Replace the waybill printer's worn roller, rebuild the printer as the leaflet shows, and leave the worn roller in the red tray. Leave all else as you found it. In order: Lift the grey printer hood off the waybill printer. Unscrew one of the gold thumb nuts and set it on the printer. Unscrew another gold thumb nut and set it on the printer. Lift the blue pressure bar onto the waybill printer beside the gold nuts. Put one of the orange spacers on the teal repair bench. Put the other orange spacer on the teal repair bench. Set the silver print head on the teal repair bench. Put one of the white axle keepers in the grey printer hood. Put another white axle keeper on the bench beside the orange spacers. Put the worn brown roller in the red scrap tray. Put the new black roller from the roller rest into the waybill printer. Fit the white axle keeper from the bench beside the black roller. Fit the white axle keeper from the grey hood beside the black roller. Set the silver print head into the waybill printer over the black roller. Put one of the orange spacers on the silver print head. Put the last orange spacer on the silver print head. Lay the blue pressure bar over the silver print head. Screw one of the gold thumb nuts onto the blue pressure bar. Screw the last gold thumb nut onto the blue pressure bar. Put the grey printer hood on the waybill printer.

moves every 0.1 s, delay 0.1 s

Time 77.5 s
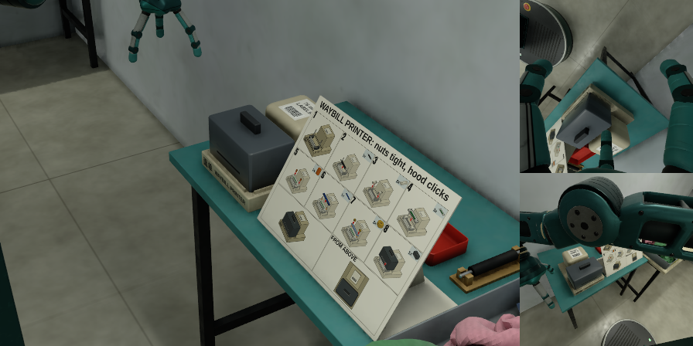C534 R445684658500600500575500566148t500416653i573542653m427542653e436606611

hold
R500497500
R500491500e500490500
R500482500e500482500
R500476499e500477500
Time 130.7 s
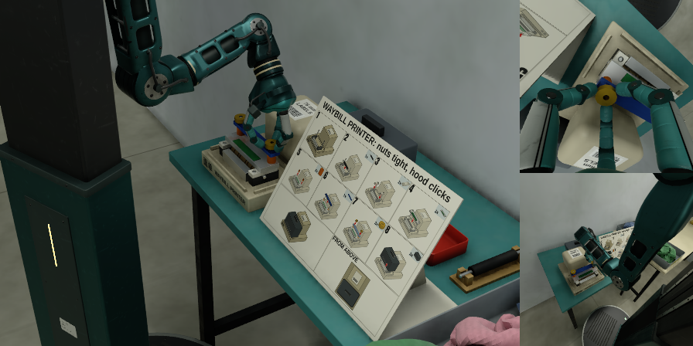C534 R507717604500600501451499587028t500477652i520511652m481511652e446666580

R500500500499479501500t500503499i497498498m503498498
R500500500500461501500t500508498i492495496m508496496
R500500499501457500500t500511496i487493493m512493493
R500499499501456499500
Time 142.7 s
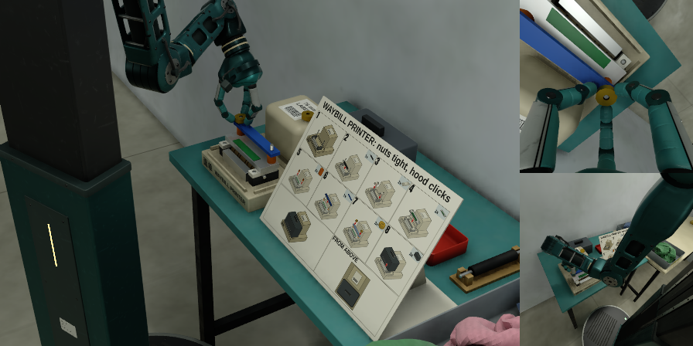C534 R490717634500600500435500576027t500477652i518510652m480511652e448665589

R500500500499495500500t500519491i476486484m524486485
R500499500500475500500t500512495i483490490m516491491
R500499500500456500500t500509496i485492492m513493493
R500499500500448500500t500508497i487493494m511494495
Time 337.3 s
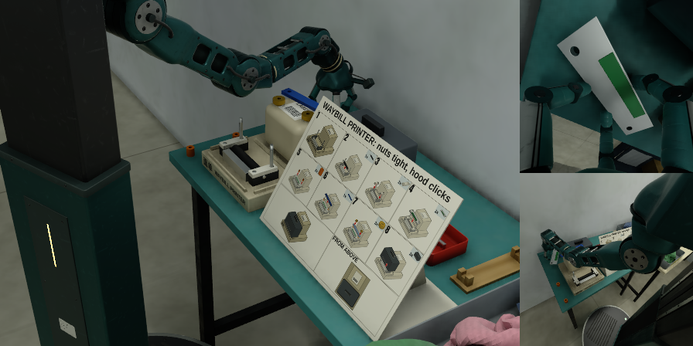C534 R549745680500600500415500447053t500469650i538522653m474515650e487685624

R500492499e500494499
R500485500i477486492m510494496e500486500
R500478500t500505498e500481500
R499474500e500480500
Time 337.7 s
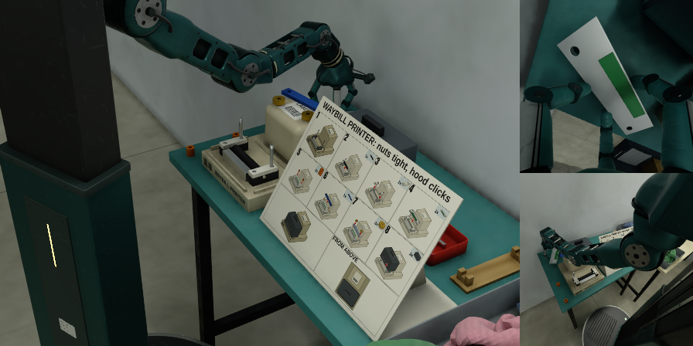C534 R549742680500600500415500447053t500469650i538522653m474515650e487682624

R500475500e500480500
R500479500t500506498i476486492m511494495e500481500
R500481500t500507498i475485491m512493495e500481500
R500480500t500508498i474485491m513493495e500481500
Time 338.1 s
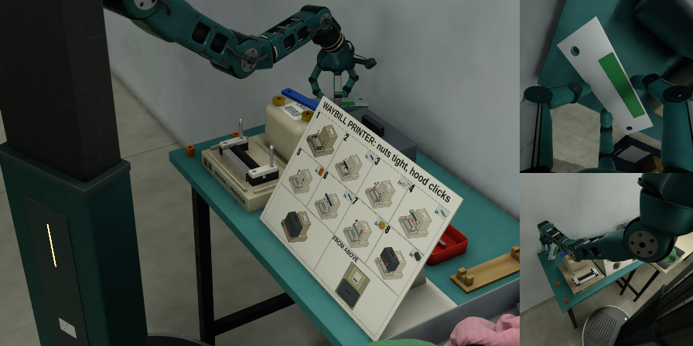C534 R549731680500600500415500447053t500469650i538522653m474515650e487673624

R500481500t500508497m513492494e500481500
R500481500e500481500
R499481499t500507498m512493495e500481500
R500480499e500480499
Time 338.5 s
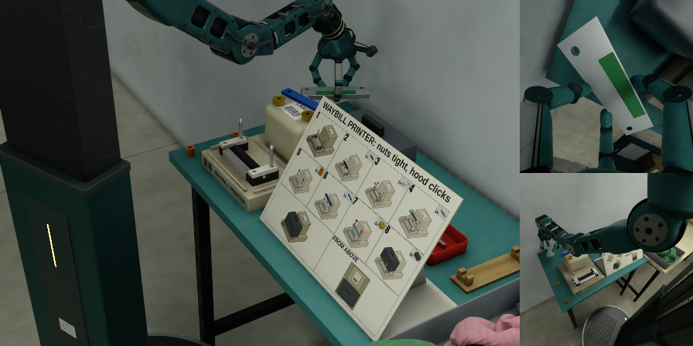C534 R549722680500600500415500447053t500469650i538522653m474515650e487665624

R500479500i475485491e500480500
R500480500t500506498m511494496e500481500
R499483500i475486492e500481500
R499490500e500483500
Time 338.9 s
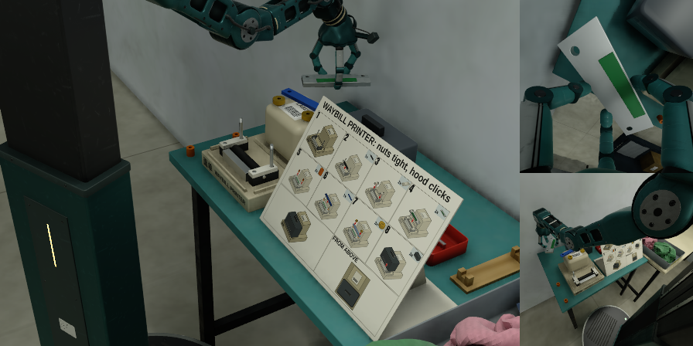C534 R549714680500600500415500447053t500469650i538522653m474515650e487657624

R500496500
Ri476486492
hold
hold
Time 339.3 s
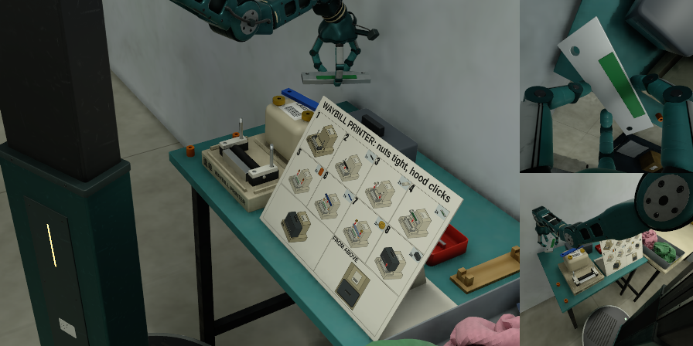C534 R549712680500600500415500447053t500469650i538522653m474515650e487652624

hold
R497496496500502500500
R493492491500504500500
R486488483500508500500
R481486475500513500500
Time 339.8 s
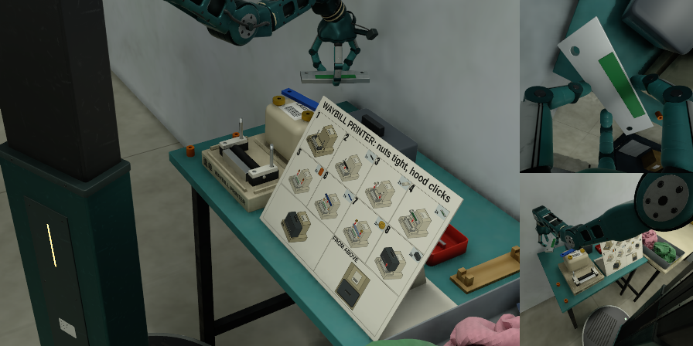C534 R547711678500600500414500450053t500469650i538522653m474515650e486655622

R477486471500515500500
R476486469500516500500
R475488468500516500500m510494496
R475490468499516500500
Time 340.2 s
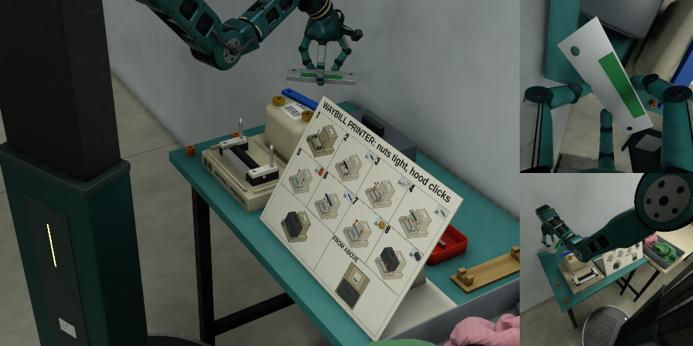C534 R538705666501600501405501469053t500469650i538522653m474515650e477666614

R474492468499516500500
R474494468500516500500
R474496468500517500500
R474498468500517500500
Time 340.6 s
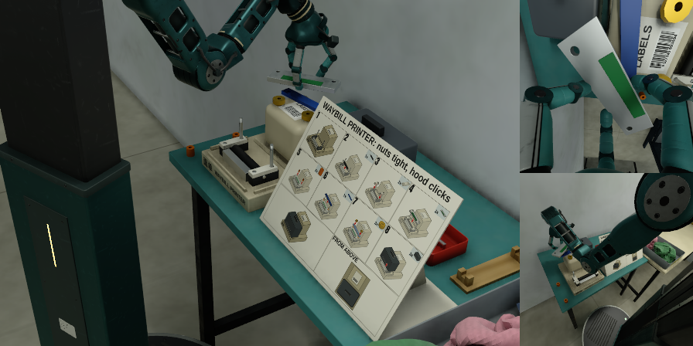C534 R527702652502600502400502493053t500469650i538522653m474515650e468673606

R473499468500516500500
R473500468500516500500
R473502468500516500500
R473505468501516500500
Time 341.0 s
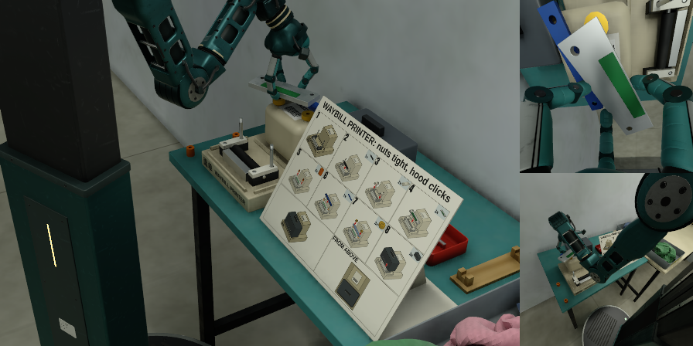C534 R517701640503600502401503515053t500469650i538522653m474515650e459679598

R474507469501516500500
R475510470500516501500
R478516474499514502500
R483520480498511502500
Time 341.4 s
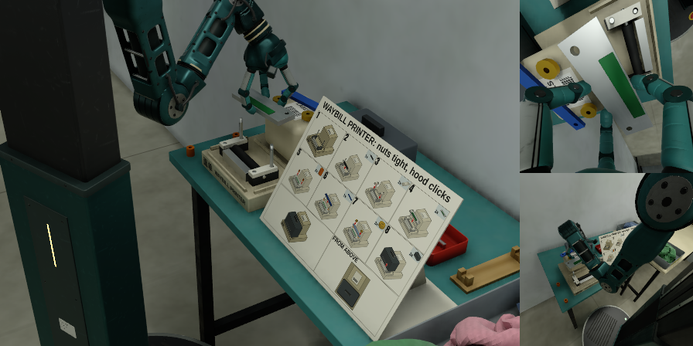C534 R504704625505600504409503542053t500469650i538522653m474515650e450682587

R490519489498507502500
R497514496498502502500
R500507499
R500502500
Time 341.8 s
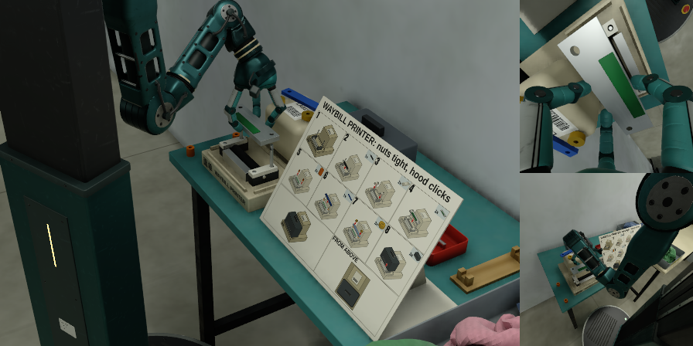C534 R499712619502600501414502551053t500469650i538522653m474515650e445683581

hold
hold
hold
hold
hold
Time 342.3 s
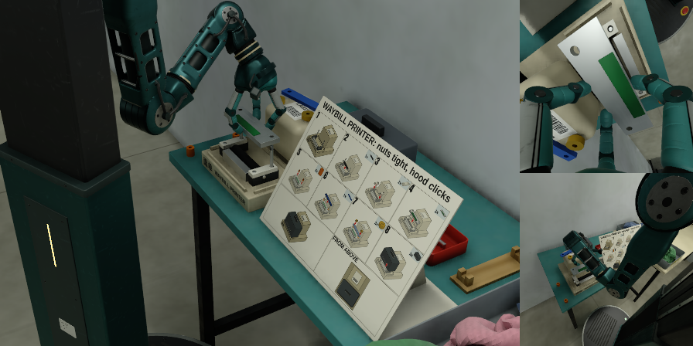C534 R499713619502600501414501551053t500469650i538522653m474515650e445683581

R501499501
hold
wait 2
R500499499500500501500
R499501499
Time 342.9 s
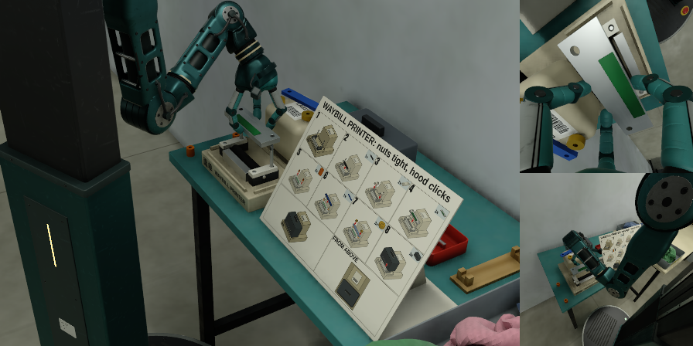C534 R499713619502600501414502551053t500469650i538522653m474515650e445683581

R499504500
R500507500
R500508499
R500509499
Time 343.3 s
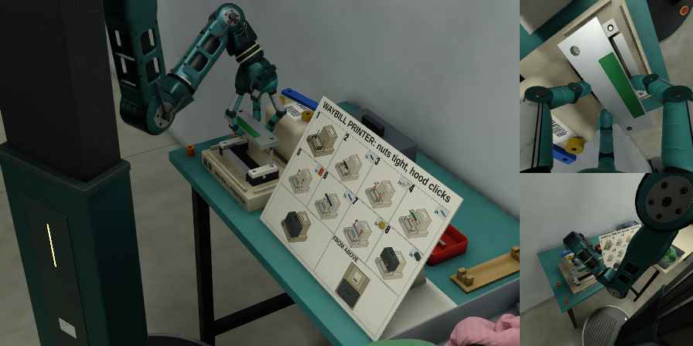C534 R499715619501600501414501551053t500469650i538522653m474515650e445683581

R500509500
R500508500
R500504500
hold
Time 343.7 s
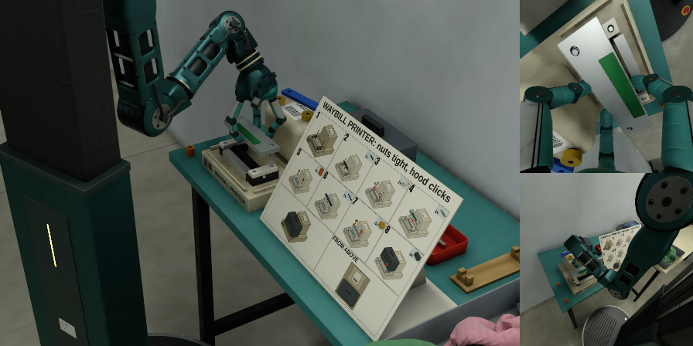C534 R499719619501600501414501551053t500469650i538522653m474515650e444683580

Ri475486492m511494496
R500502500499500501500t500506498
hold
hold
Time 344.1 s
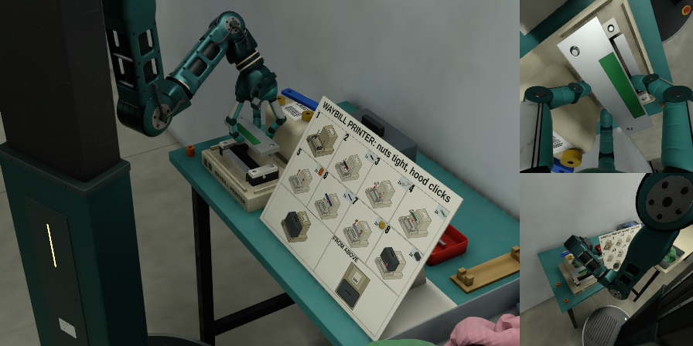C534 R499719619501600501414501551053t500470650i538522653m474515650e444683580

R500498501499500501500
R500496501499500502500
R500498501
R500501500
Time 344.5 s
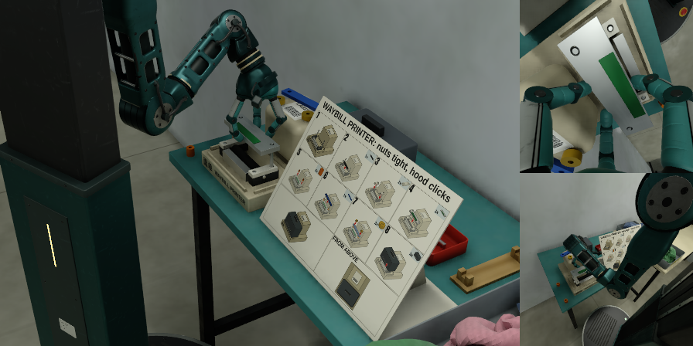C534 R499718619500600499414500551053t500470650i538522653m474515650e445683581

R499503500
R499503499
hold
R500500500
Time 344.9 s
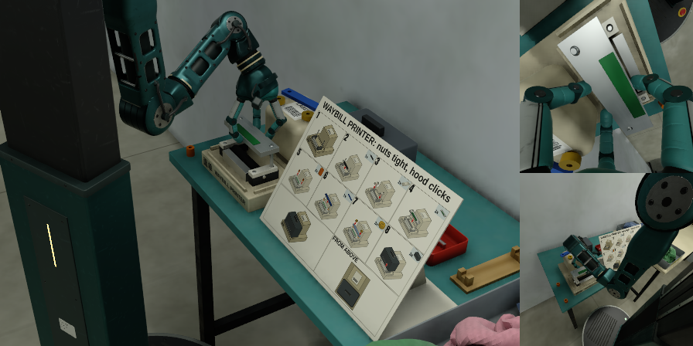C534 R499720619499600499414500551053t500470650i538522653m474515650e444683581

hold
hold
R500504500
R500510500
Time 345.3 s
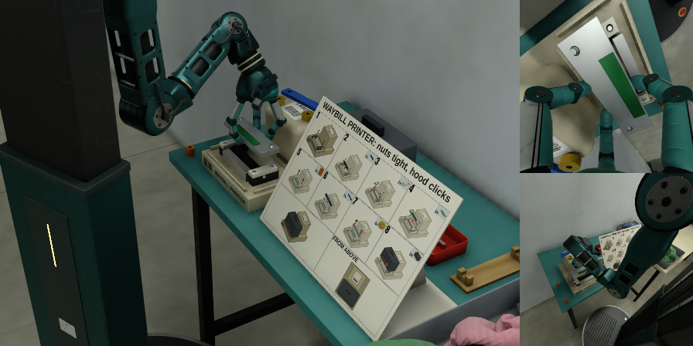C534 R499720619499600499414500551053t500470650i538522653m474515650e444683581

R500516499
R500519499500500499500
R500517500
R500511500
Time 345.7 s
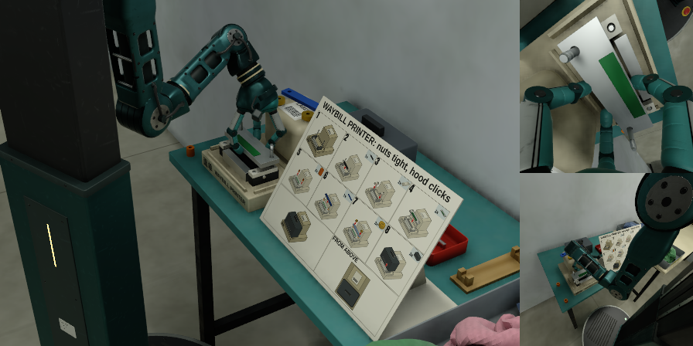C534 R499728619500600499414500551053t500470650i538522653m474515650e443683579

R500504500501500500500
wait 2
R500500500t500505498m510494496
Rt500501500i482489495m504497499
Rt500490502i494496499m493504502
Rt500484503i502501500m485508503
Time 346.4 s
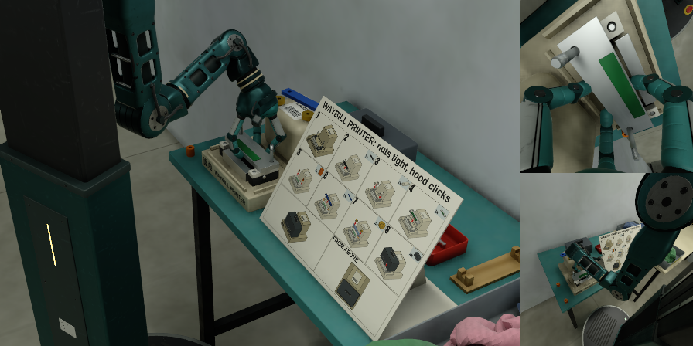C534 R499730619500600500414500551053t500470650i538522653m474515650e442683578

Rt500483502i503502500m484509502
Ri504502500m486508501
Rt500497500m495503500
hold
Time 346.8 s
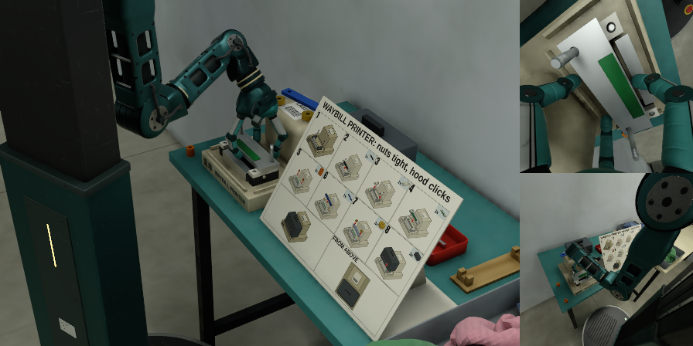C534 R499730619500600500414500551078t500452652i541523653m459524652e442683578

Rm502499500
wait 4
R499500499
R499499499
R499494500
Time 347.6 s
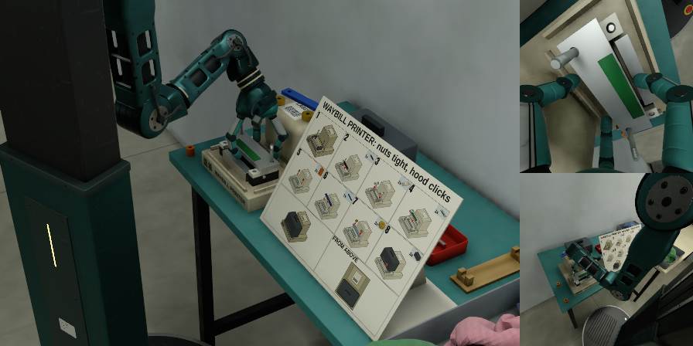C534 R499730619500600500414500551080t500452652i542524653m459524652e442683578

R500487500
R500476501
R499465504500499500500
R496460514500495500500
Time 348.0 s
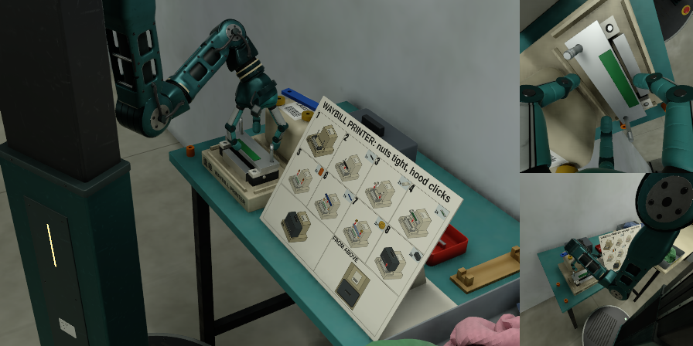C534 R499722619500600500414500551080t500452652i542524653m459524652e443683579

R492462526500490500500
R489471536499487500500
R487481544499485501500
R486491548500483501500
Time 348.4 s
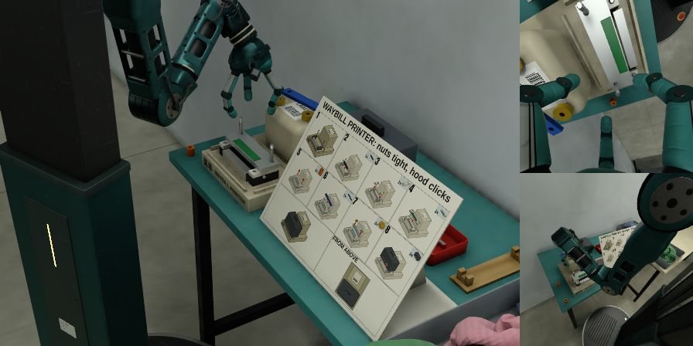C534 R495707632501600500407501537080t500452652i542524653m459524652e448682588

R486500548501483500500
R486513545501484500500
R488524540500485501500
R491535530501489501500
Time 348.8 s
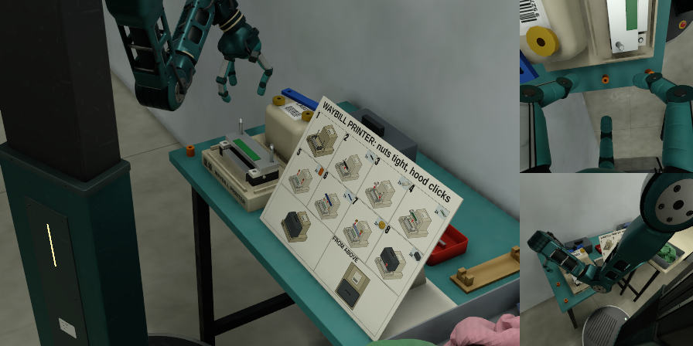C534 R489709652501600499401501512080t500452652i542524653m459524652e450680598

R494544520501493500500
R497545510501496500500
R499541503
R500530499
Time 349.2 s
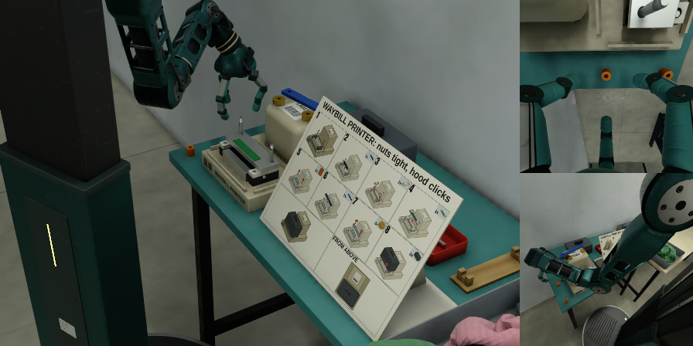C534 R486727660500600499400500502080t500452652i542524653m459524652e449680600

R500519499
R501509500
hold
R500500499
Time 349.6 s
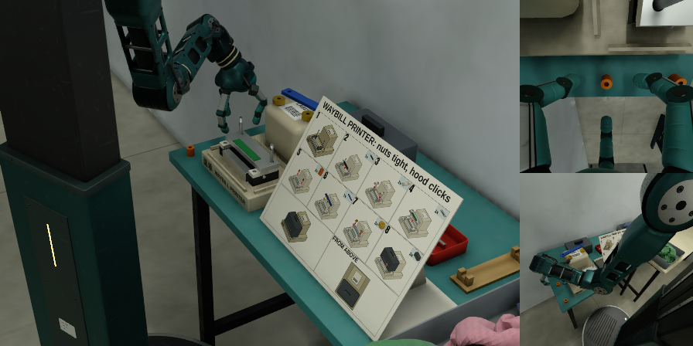C534 R487734660500600500400500503080t500452652i542524653m459524652e448680598

hold
hold
Rt500495502i504502501m495503501
Rt500483503i514508502m485509502
Rt500473502i524514501m475514501
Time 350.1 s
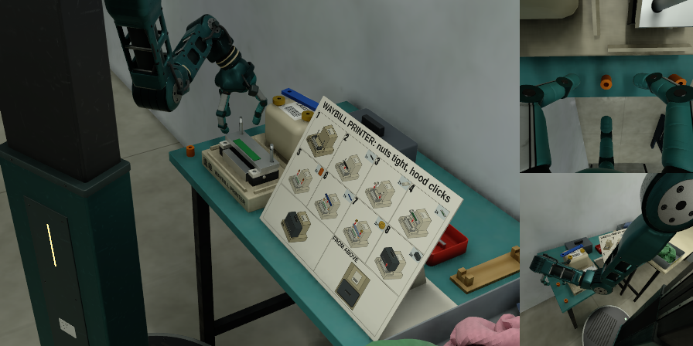C534 R487734660500600500400500503081t500451653i543525653m458524653e448680598

Rt500474499i526515499m474515499
Rt500479497
Ri509505498
hold
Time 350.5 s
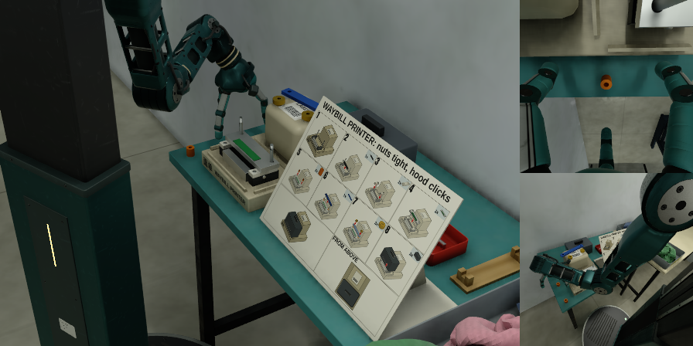C534 R487734660500600500400500503139t500423654i568539654m432539654e448680598

hold
Rt500501500
Rt500507500i498499500m502499500
Rt500512500i493496500m507496500
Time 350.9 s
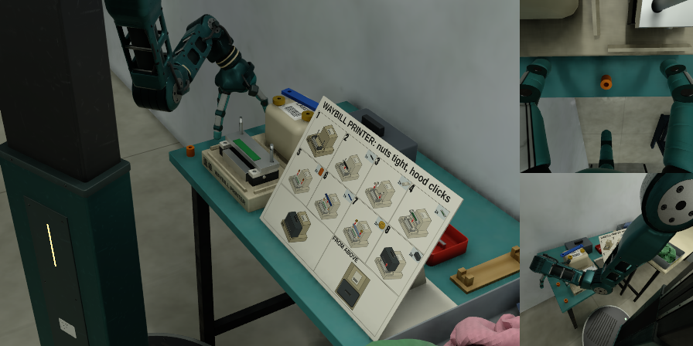C534 R487734660500600500400500503148t500416653i573542653m428542653e448680598

Rt500512500i490494500m509495500
Rt500509499i491495499m509495499
Rt500506500i491495499m509495499
Rt500505500i491495500m509495500
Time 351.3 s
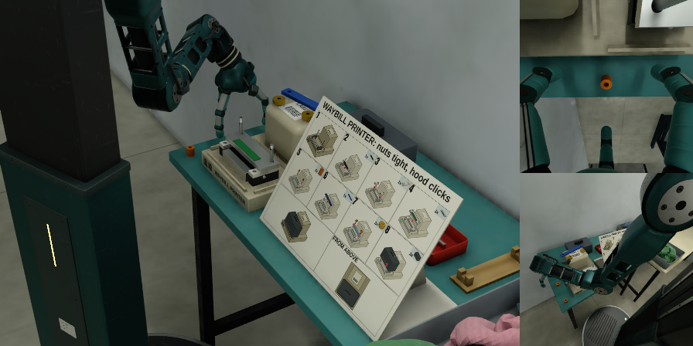C534 R487734660500600500400500503125t500430652i561535653m438536653e448680598

Rt500505500i490494500m510494500
Rt500506500i489494500m510494500
Rt500507500i490494500m510494500
Rt500508500i490494500m510494500
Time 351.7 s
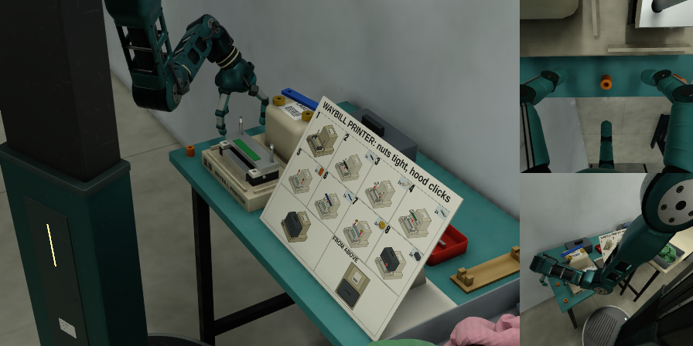C534 R487734660500600500400500503102t500437652i549529652m450529653e448680598

Rt500508500i490494499m510494500
Rt500508500i490494495m510494495
Rt500508500i490494490m510494490
Rt500509500i489494486m510494486
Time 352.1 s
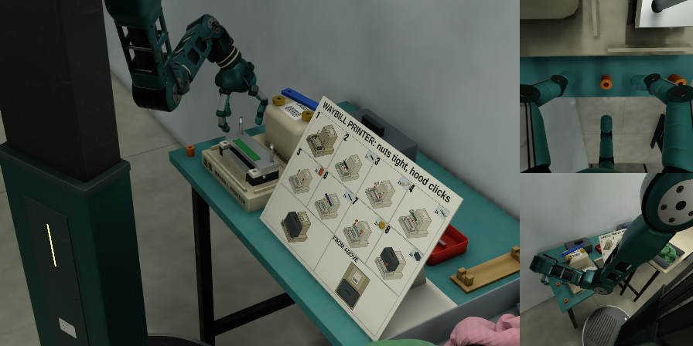C534 R487734660500600500400500503080t500446653i539522651m461523652e448680598

Rt500512495i490494489m510494489
Rt500512490i490494493m510494493
Rt500511487i497498498m508495497
Rt500511489i497498500m502499499
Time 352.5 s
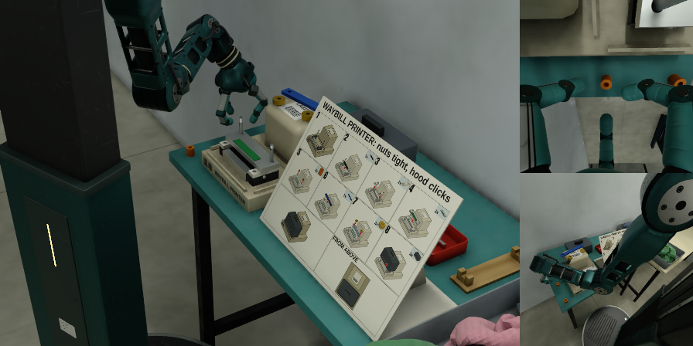C534 R487734660500600500400500503047t500462645i524514637m475514637e448680598

Rt500510493i497498500m502499500
Rt500508497
Rt500506499
Rt500496502i495497497m505497497
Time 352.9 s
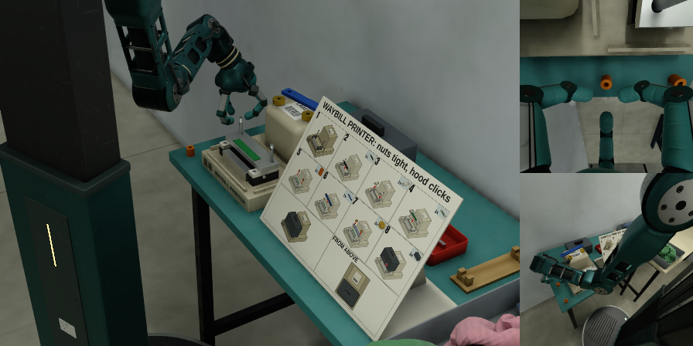C534 R487734660500600500400500503034t500473637i521512637m478513637e448680598

Rt500493501i501500500m501500500
Rt500500499i501501500
Rt500506498
Rt500506499
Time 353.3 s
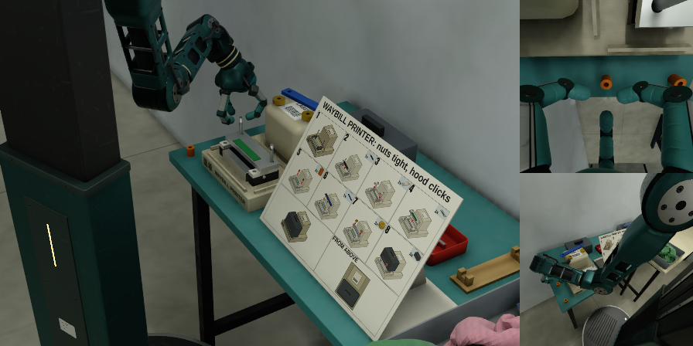C534 R487734660500600500400500503034t500471637i521512636m480512636e448680598

Rt500503500
R500499500
hold
hold
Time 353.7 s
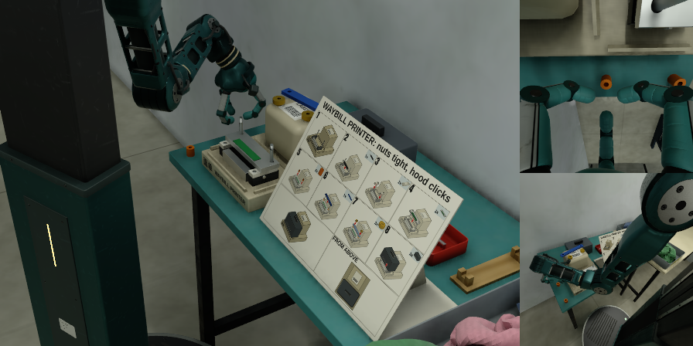C534 R487734660500600500400500503032t500476636i521512636m479512637e448680598

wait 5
R500501500
R500502500
R500504500
R499505500
R499505500
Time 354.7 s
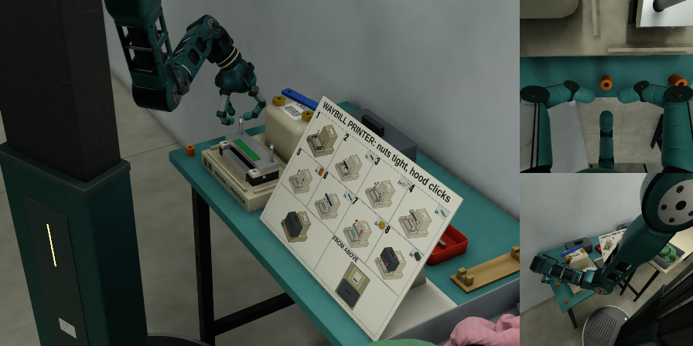C534 R487735660500600500400500503032t500476636i521512636m479512637e448680598

R500505500
R501505500
R500504500
R500504500
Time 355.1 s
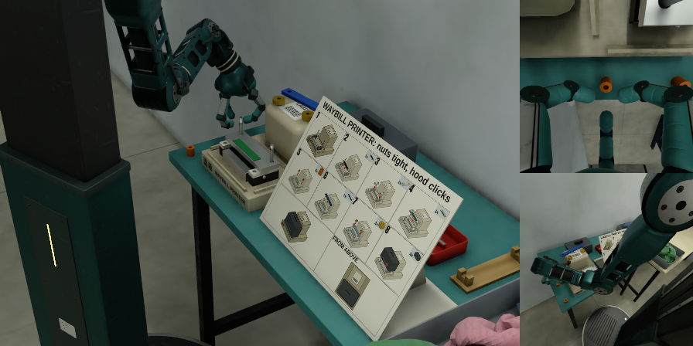C534 R486737660500600500400500503032t500476636i521512636m479512637e448680598

R500505500
R500505500
R500505500
R500504500
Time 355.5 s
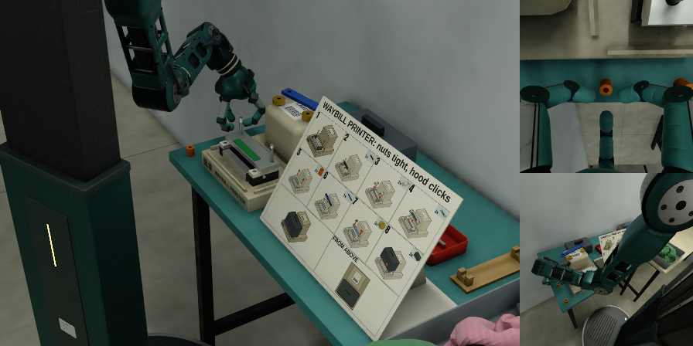C534 R486739660500600500400500503032t500476636i521512636m479512637e448680598

R500503500
R500503500
R500502500
R500502500
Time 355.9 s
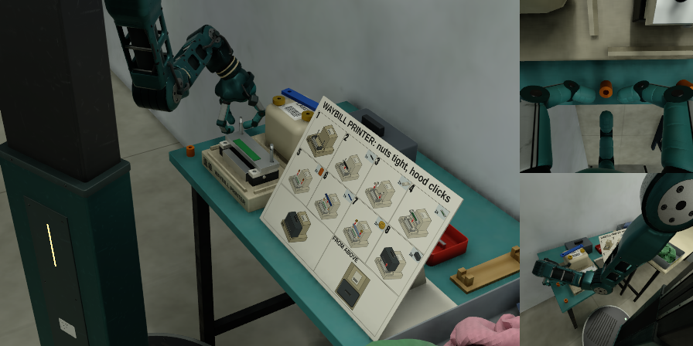C534 R486741660500600500400500503032t500476636i521512636m479512637e448680598

R500502500
R500502500
hold
R500502500
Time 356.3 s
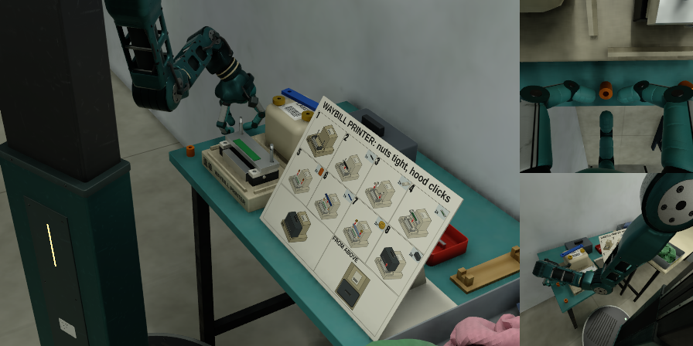C534 R486742660500600500400500503032t500476636i521512636m479512637e448680598

hold
R500502500
R500502500
R500502500
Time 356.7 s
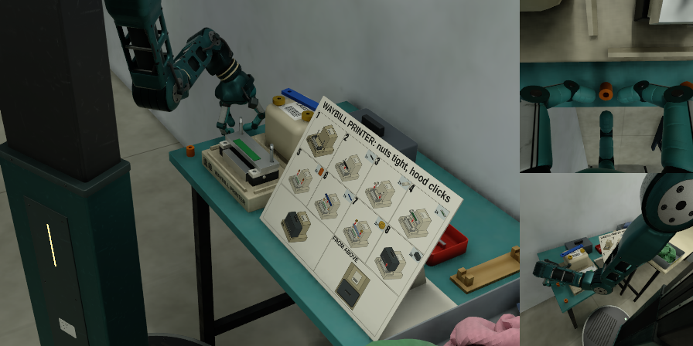C534 R486743660500600500400500503032t500476636i521512636m479512637e448680598

hold
R500501500
hold
hold
